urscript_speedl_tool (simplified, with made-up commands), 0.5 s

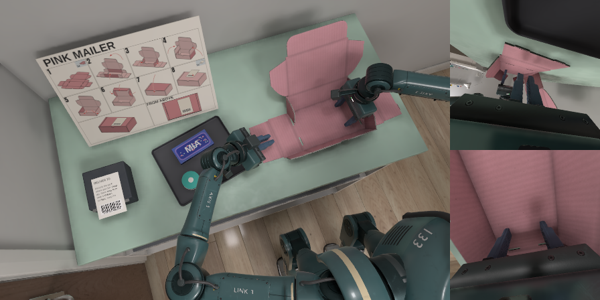R 376 943 418, -9 100 -3, -34 0 94, 60. L 127 909 316, 73 52 44, -53 2 85, 9. Base. Camera 958, 0 95 30, 100 0 0

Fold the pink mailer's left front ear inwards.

right: speedl(in_tool([0.000, 0.000, 0.000, 0.00, 0.00, 0.00]), a=5)
right: rq_move(115)
left: speedl(in_tool([0.002, -0.176, 0.045, -0.12, 0.37, 0.72]), a=5)
left: rq_move(255)
set_base([0.000, 0.000, 0.000])
